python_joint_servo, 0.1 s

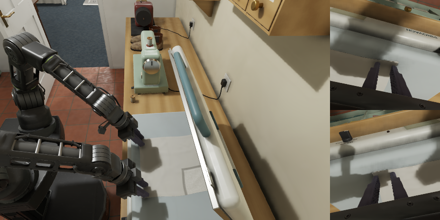R joints -27 10 -31 112 -21 32 7, 571 -260 120, 46 1 -89, -2 100 0, 26. L joints -58 35 -28 98 -25 40 50, 567 -39 119, 46 2 -89, -2 100 1, 26. Torso joints 539. Camera 572 -557 831, 13 70 -71, 99 -13 5
right.servo_j([-0.478, 0.175, -0.546, 1.956, -0.369, 0.556, 0.121])
right.gripper.move(0.026)
left.servo_j([-1.007, 0.615, -0.497, 1.711, -0.436, 0.706, 0.866])
left.gripper.move(0.026)
torso.move(0.539)

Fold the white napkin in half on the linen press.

right.servo_j([-0.477, 0.178, -0.546, 1.959, -0.368, 0.550, 0.121])
left.servo_j([-1.006, 0.616, -0.497, 1.710, -0.435, 0.704, 0.867])
